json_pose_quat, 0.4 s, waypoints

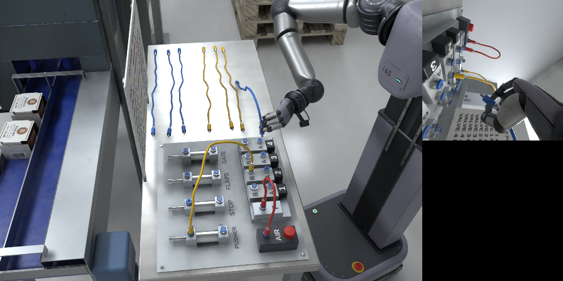R 469 -84 144, 89 -24 -39, 42 78 46, 3, tips 15 28 90, 15 48 91, 5 38 52, -8 36 47. Base. Camera 897 544 893, -29 -62 -73, -91 42 -1
{"arm": {"position": [0.469, -0.084, 0.144], "rotation": [0.547, 0.323, 0.769, 0.071], "gripper": 0.003, "thumb": [0.015, 0.028, 0.090], "index": [0.015, 0.048, 0.091], "middle": [0.005, 0.038, 0.052], "ring": [-0.008, 0.036, 0.047]}, "base": [0.000, 0.000, 0.000]}

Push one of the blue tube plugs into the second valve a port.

{"arm": {"position": [0.477, -0.047, 0.137], "rotation": [0.566, 0.167, 0.807, 0.028], "gripper": 0.000, "thumb": [0.015, 0.035, 0.087], "index": [0.016, 0.042, 0.088]}}
